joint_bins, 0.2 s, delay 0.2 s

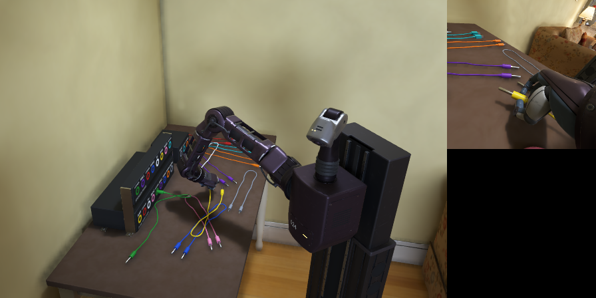R joints -39 123 -33 93 -63 63 18, 166 -576 32, -14 -42 -90, -95 32 0, 3, tips 14 28 90, 16 50 91, 6 37 54, -8 35 48, -18 35 44. Torso joints 576. Base. Camera 798 814 1054, -39 -78 -48, -90 44 1

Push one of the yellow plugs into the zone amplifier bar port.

132 130 125 129 129 129 127 0 128 128 128 128 128 128 128 128 128 128 128 128 128 128 128 128 128 128 128
